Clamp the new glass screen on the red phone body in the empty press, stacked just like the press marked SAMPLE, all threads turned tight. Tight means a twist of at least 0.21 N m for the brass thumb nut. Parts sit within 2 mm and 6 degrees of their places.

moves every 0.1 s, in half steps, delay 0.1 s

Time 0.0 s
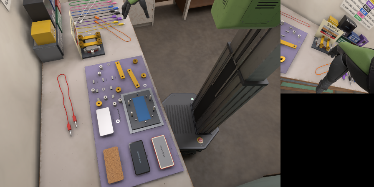C560 R497637444500600500400500499096t515488623i521606624m504606625r487607622e524523477

hold
B500500505
B500500516
B500500533
R498500497 B500500549
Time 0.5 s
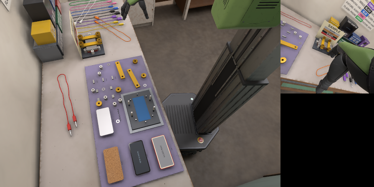C560 R496637441500600500400500496096t515488623i521606624m504606625r487607622e522523476

B500500561
B500500569
R501500497 B500500573
B500500573
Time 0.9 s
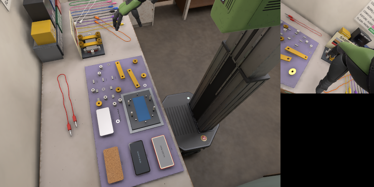C560 R487637421500600500402500478096t515488623i521606624m504606625r487607622e508523461

B500500568
B500500559
B500500547
B500500532
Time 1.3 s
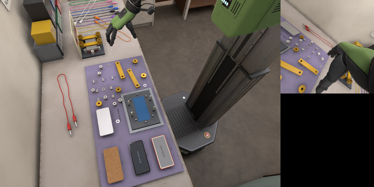C560 R483637399500600500408500460096t515488623i521606624m504606625r487607622e495523441

B500500516
R501500504
hold
hold
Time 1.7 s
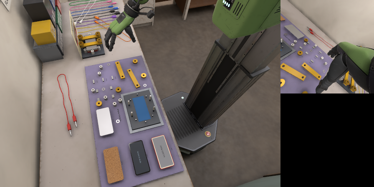C560 R482637394500600500410500456096t515488623i521606624m504606625r487607622e492523435

hold
hold
hold
Ri499500500m500496500
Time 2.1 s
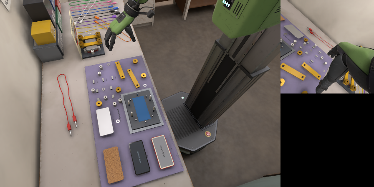C560 R482637394500600500410500457096t515488623i521606624m504606625r487607622e492524435

Ri497500500m500476497r500484501
Ri496500500m501449480r500456492
Ri495500500m502445456r502438465
Rm502465456r503452448
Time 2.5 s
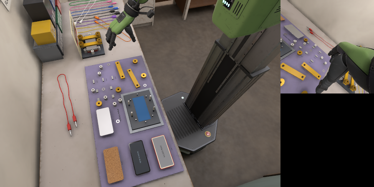C560 R482637394500600500410500457083t515488623i518605624m505567615r487575619e492524435

Rm501488473r502478457
Rm501497492
Rm500499495r500499493
Rr500501496
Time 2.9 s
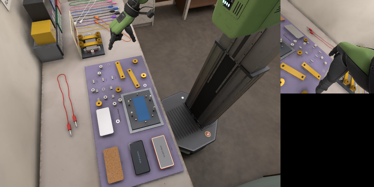C560 R482637394500600500410500457071t515488623i515605624m506543578r490539570e492523435

hold
B500500504
B500500510
B500500518
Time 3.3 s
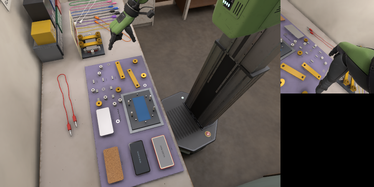C560 R482637394500600500410500456072t515488623i515605624m506544574r490540566e492523435

B500500525
B500500532
R501500497 B500500538
B500500544
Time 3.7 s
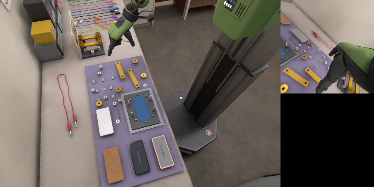C560 R482637385500600500414500449072t515488623i515605624m506544574r490540566e489523428

B500500550
B500500557
B500500562
R501500497 B500500567
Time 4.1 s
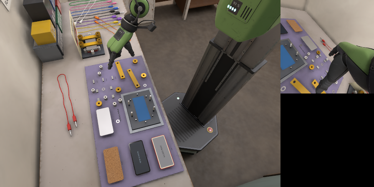C560 R483637367500600500422500437072t515488623i515605624m506544574r490540566e484523411

B500500572
B500500576
B500500579
B500500582
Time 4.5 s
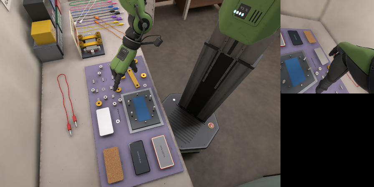C560 R489637342500600500437500422072t515488623i515605624m506544574r490540566e481523386

B500500585
B500500587
B500500589
B500500590
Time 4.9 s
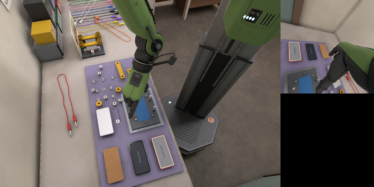C560 R503637316500600500458500409072t515488623i515605624m506544574r490540566e484523357

B500500590
B500500589
B500500587
B500500586
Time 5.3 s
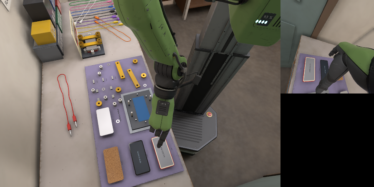C560 R524637293500600500482500402072t515488623i515605624m506544574r490540566e495523328

B500500584
B500500581
B500500578
B500500573
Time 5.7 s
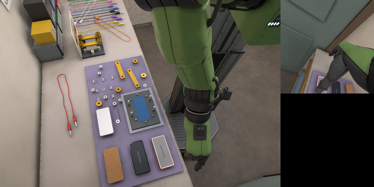C560 R547637278500600500506500400072t515488623i515605624m506544574r490540566e511523304

B500500569
B500500564
B500500559
B500500553
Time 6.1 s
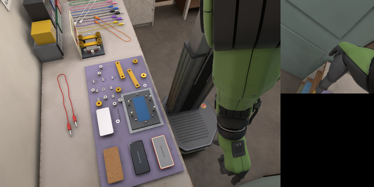C560 R569637269500600500526500403072t515488623i515605624m506544574r490540566e529523288

B500500547
R498498501 B500500541
B500500534
B500500527
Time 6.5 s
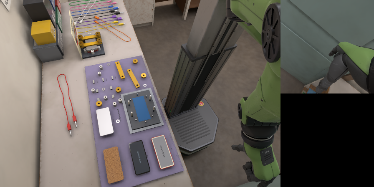C560 R584637266500600500538500408072t515488623i515605624m506544574r490540566e543523279

B500500520
R500500500 B500500513
R498500501
B497500496
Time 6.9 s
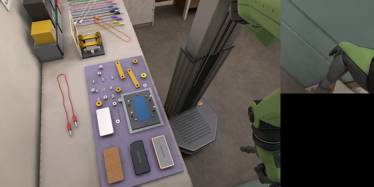C560 R591637265500600500543500410072t515488623i515605624m506544574r490540566e550523275

B492500487
B486500476
R497498502 B480501465
B474501455
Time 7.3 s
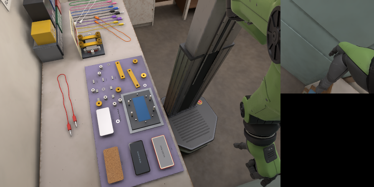C560 R584637269500600500539500408072t515488623i515605624m506544574r490540566e545523280

R495498503 B468502447
R498498504 B464502440
B460503433
B456503428
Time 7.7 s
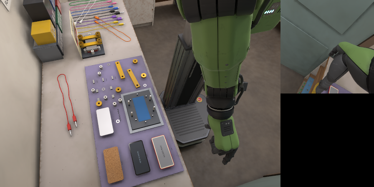C560 R560637286500600500524500403072t515488623i515605624m506544574r490540566e524524301

R499500503 B453503423
B451504419
B450504415
B449504416
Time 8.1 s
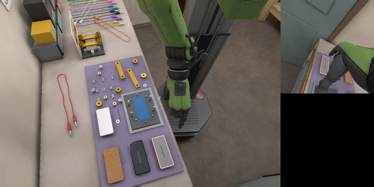C560 R532638317500600500501500400072t515488623i515605624m506544574r490540566e501524338

B449504418
B450504418
B453504421
B456503427
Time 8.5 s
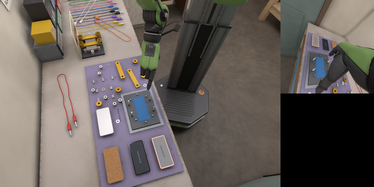C560 R512637355500600500477500403072t515488623i515605624m506544574r490540566e486524384

B459503433
R502500496 B463503439
B467502446
B473502456
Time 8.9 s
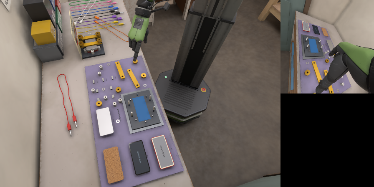C560 R502637389500600500459500409072t515488623i515605624m506544574r490540566e482524423

R502502496 B479501465
R501502494 B485501474
B490501485
R501500494
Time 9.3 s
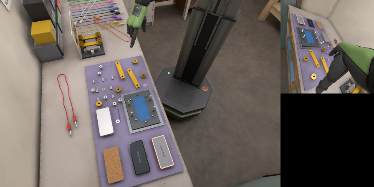C560 R500637405500600500450500413072t515488623i515605624m506544574r490540566e484524444

hold
hold
hold
hold
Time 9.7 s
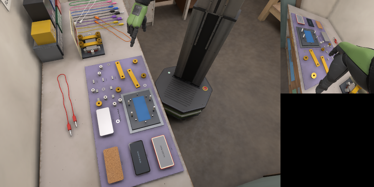C560 R500637405500600500450500413072t515488623i515605624m506544574r490540566e485523445

hold
hold
hold
hold
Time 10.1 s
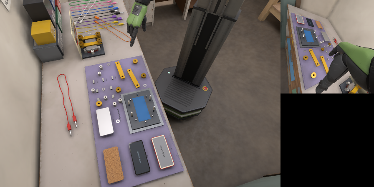C560 R500637406500600500450500413072t515488623i515605624m506544574r490540566e485523445

hold
hold
hold
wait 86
R481500511494508499500t500506502i500488502
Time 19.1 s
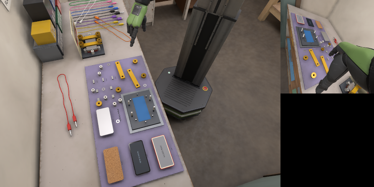C560 R500637406500600500450500413072t515488623i515605624m506544574r490540566e485523445

R461502524488514501500t500512502i500483502
R445504540484520501500t500511501i500484501
R441506548482522502500t500511500i500489500
R446506544481524504500t500509499i500489500
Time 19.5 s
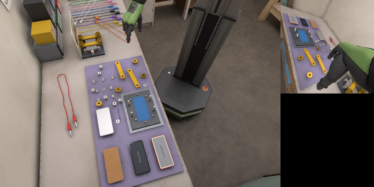C560 R494638410500600494443494418053t515498625i515590626m506544574r490540566e478531464

R454506539480524506500t500510500i500489500
R461508532481524508500t500511500i500489500
R465510524484524509500t500511500i500488500
R467514515484524509500t500510500i500494500
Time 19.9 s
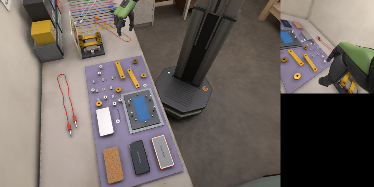C560 R483639417494598480430481431035t515510625i515576626m506544574r490540566e479555501

R468518507487526509500t500509500i500495500
R472524495488526508500t500509500
R474526479493526505500t500506499i501489498m500500499r500500499
R474532462498526501500t500502500i500499500m500500501r501500500
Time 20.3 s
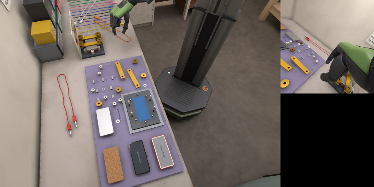C560 R476642419484595473421471446020t515521625i515569626m506543574r490540566e495589519

R470536445502524496500t501508498i501492498m500500499r500500499
R462538437507522493500t500501500i499504500m500500501r500500501
R448538431514520488500i499503500
R438534431518520483500i499505501
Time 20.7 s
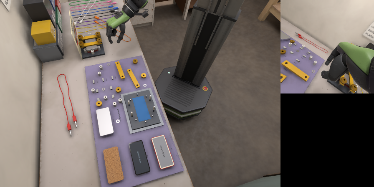C560 R470650410482596477412474461010t516528623i516563624m506543574r490540566e514623503

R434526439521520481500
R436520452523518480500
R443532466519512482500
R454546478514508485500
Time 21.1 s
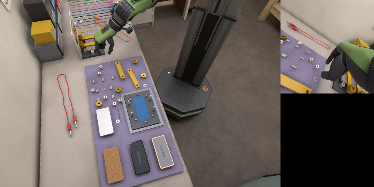C560 R457657398493600493405491471015t515526624i515568625m506543575r490540567e514631473

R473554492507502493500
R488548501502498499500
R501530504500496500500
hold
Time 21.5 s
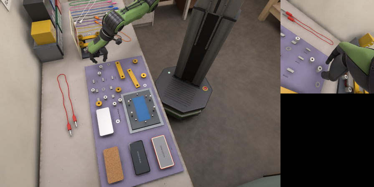C560 R451667395500600500404500472015t515526624i515568625m506543575r490540567e513630464

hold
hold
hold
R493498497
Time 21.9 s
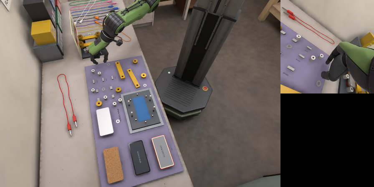C560 R452668395500600500404500472015t515526624i515568625m506543575r490540567e514630465

R487496492
R476494483
R469496475
R464500472500498500500
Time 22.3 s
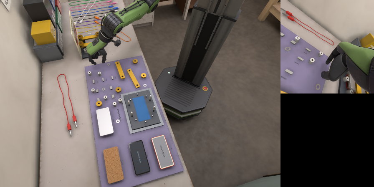C560 R449668393500600500404500472015t515526624i515568625m506543575r490540567e512629462

R465504473
R477504484
hold
hold
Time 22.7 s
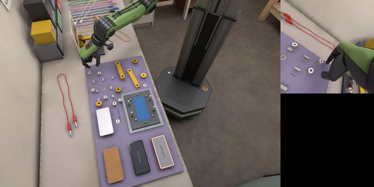C560 R442668388501600500404501471015t515526624i515568625m506543575r490540567e510626455

hold
hold
R494498495
R488498489500498500500
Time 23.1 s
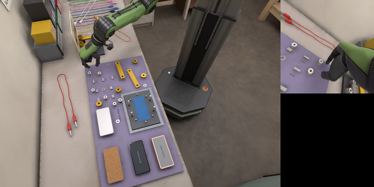C560 R442668388500600500404500471015t515526624i515568625m506543575r490540567e510626455

R482498484
R479502483500498500500
R484500487
hold
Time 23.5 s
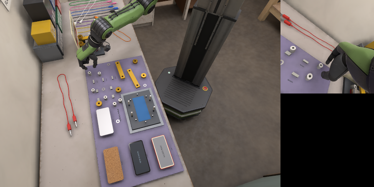C560 R439668385500600500405500470015t515526624i515568625m506543575r490540567e508624451

hold
R501500502
hold
hold
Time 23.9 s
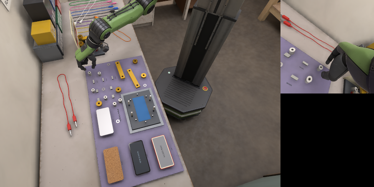C560 R438668385500600500405500470015t515526624i515568625m506543575r490540567e508623450

R498508494500496500500
R498516487500494500500
R498522487500494500500
R499524491500494500500
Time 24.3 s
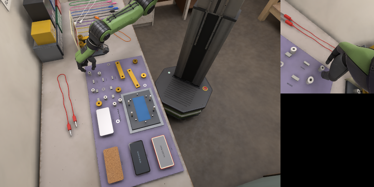C560 R438670383500600500406500467015t515526624i515568625m506543575r490540567e508623449

R501524497
R500518500
R500510500
hold
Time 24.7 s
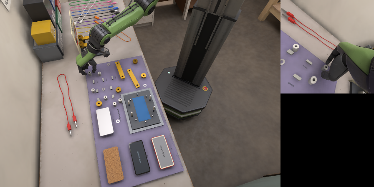C560 R437675383500600500406501465015t515526624i515568625m506543575r490540567e508623448

hold
Rt500504500i500496500
Rt500505500
Ri500495500
Rt499504500i500495500
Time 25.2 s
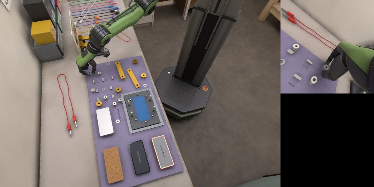C560 R437675382501600500406501465011t515528624i515565625m506543575r490540567e508623448

Ri500495500
Rt500503500i501495500
Rt500504500i501494500
Rt501502499i501497499m500500499r500500499
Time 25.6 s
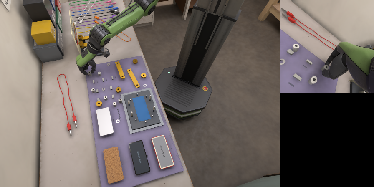C560 R437675382500600500406501465005t515532624i516560626m506543575r490540567e508623448

Rt501505499i501495498m500500497r500500497
Rt501505498
Rt501508498i501493498m500500497r500500497
Rm500500497r500500497
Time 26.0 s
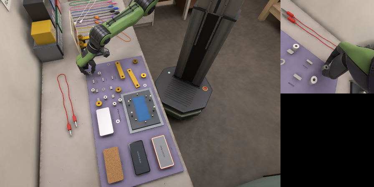C560 R437675382500600500406501465004t515532624i516559625m506544572r490541564e508623448

Rm500500497
Rt501506499m500500497r500500497
R500492500
R503484498m500500497r500501498
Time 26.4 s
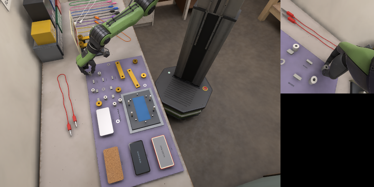C560 R437675382501600500406501465003t515533624i516558626m506544569r490541561e508623448

R516478491501496502500
R532476483501490502500
R556474472500484500500
R575474461500478500500
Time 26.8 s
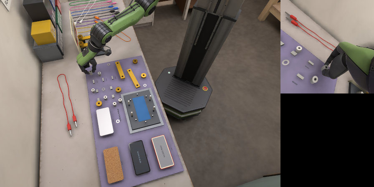C560 R440671381500600501408500462003t515532624i517558626m506544566r490541559e509624448

R587478453500472500500
R590480451500470500500
R594486450500468500500
R594490450499468498500
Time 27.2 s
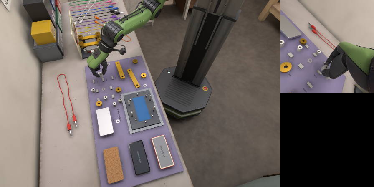C560 R457666372499600500416500446003t515532624i517558626m506544566r490542559e517629447

R596492449499468498500
R595494447502466499500
R596500449502464499500
R593500448499466498500
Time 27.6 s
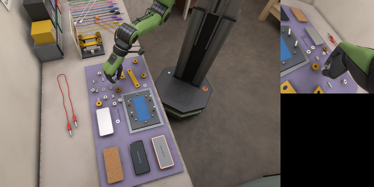C560 R476664362500600500431500428003t515532624i517558626m506544566r490542559e528633442

R591504452499468498500t502507498i500494498
R582506456499470498500
R561514468500478500500
R539518478500486500500
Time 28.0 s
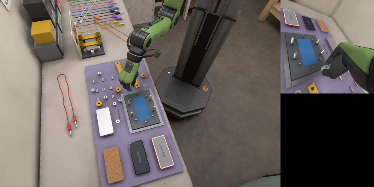C560 R494665353500600500450500414003t515532624i516558625m506544566r490542559e539634437

R519514489
hold
hold
hold
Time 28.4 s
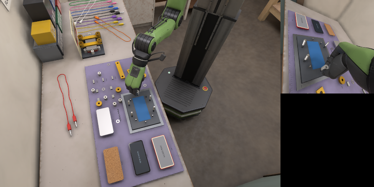C560 R499667350500600500455500411003t516533624i516558625m506544566r490542559e542634435

hold
R501504502
R501506502
R500506500
R500504500
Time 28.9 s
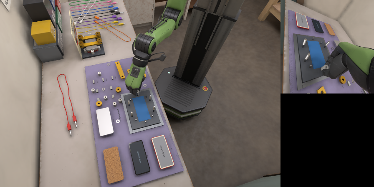C560 R499668350500600500455500411003t516533624i516558625m506544566r490542559e542634435

R500506500
R500506500
R500506500
R500504500
